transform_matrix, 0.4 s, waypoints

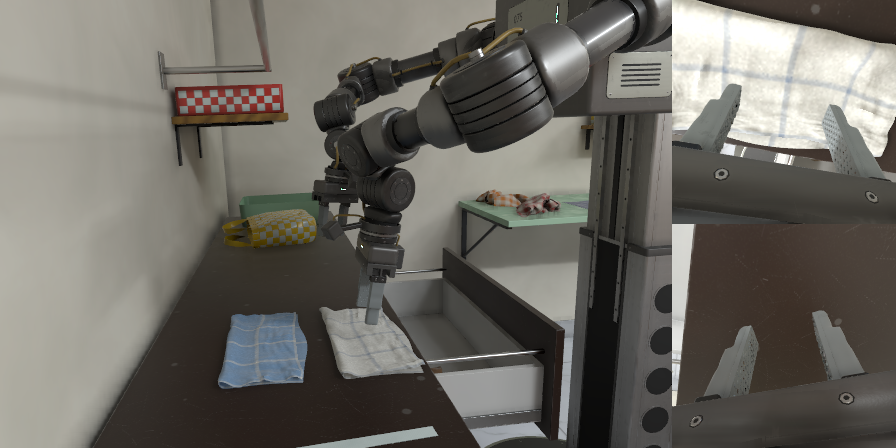R 523 -208 913, 17 1 -99, 83 54 14, 48. L 506 165 857, 17 0 -99, 0 -100 0, 70. Base. Camera 641 912 1162, -11 -97 -20, -99 12 -4
right matrix: -0.537 0.827 0.167 0.523 0.839 0.544 0.006 -0.208 -0.086 0.143 -0.986 0.913; gripper: 0.048
left matrix: 0.985 0.001 0.172 0.506 0.000 -1.000 0.003 0.165 0.172 -0.003 -0.985 0.857; gripper: 0.070
base: 0.000 0.000 0.000

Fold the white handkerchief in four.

right matrix: -0.564 0.807 0.176 0.528 0.819 0.573 0.000 -0.209 -0.101 0.144 -0.984 0.912
left matrix: 0.985 -0.001 0.172 0.506 -0.001 -1.000 0.001 0.165 0.172 -0.001 -0.985 0.856
